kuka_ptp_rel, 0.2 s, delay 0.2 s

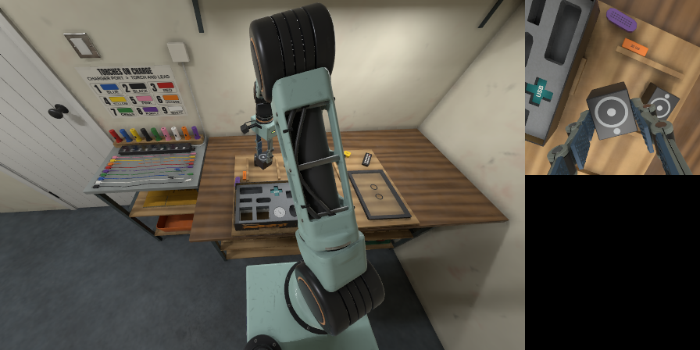R joints -21 36 -17 94 13 52 52, 553 83 173, 1 0 -100, 79 61 1, 51. Torso joints 394. Base. Camera -4 130 724, 62 -4 -78, -7 -100 0

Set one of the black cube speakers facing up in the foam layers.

PTP_REL {A1 -0.44, A2 -4.55, A3 1.63, A4 7.18, A5 -1.87, A6 -3.03, A7 -5.76}
GRIP(42.7)
